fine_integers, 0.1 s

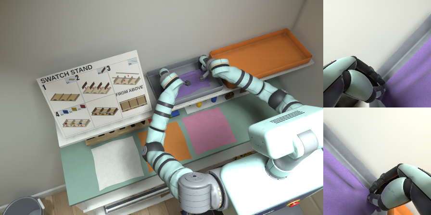R 606 -58 411, 24 0 -97, 97 0 24, 0, tips 13 34 103, 18 46 104, 4 46 104. L 605 133 410, 24 0 -97, -97 -1 -24, 0, tips 12 -35 103, 17 -45 105, 4 -45 104. Base. Camera -154 376 1449, 51 -15 -85, -34 -94 -4
60619,-5758,41147,20871,20933,2499,0,1328,3383,10277,1808,4570,10441,392,4574,10400,60528,13347,41020,-21007,20887,-2500,0,1239,-3495,10257,1719,-4525,10477,356,-4489,10379,0,0,0

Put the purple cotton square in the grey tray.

61623,-5797,40059,20990,21060,2357,29,1342,3898,10080,1752,4049,10232,395,4510,10387,61655,13300,39976,-21121,20990,-2328,0,1322,-4045,10062,1688,-4020,10280,364,-4473,10332,0,1,0
